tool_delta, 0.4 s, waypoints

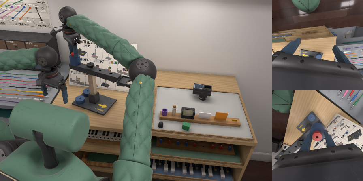R -324 660 1229, 1 100 0, -58 1 81, 43. L -361 729 935, 0 100 0, -89 0 45, 110. Base. Camera 966, 1 59 81, 100 -2 0

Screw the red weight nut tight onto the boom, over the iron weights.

R500501500500500396500 L500500500 B500500500
